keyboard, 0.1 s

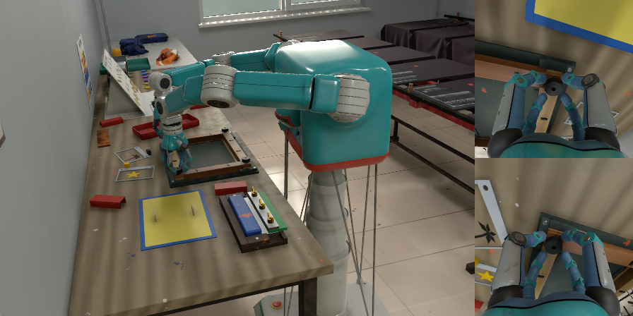R -312 620 1618, 0 100 0, 97 0 -23, 37, tips 0 -25 123, 25 0 123, 0 25 124, -25 0 124. L -235 620 1318, -1 100 0, -31 -1 -95, 37, tips 0 25 123, 25 0 123, 0 -25 123, -25 0 123. Base. Camera 672, -3 41 91, 100 6 0

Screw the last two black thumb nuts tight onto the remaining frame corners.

R> w1 q13 L> q13
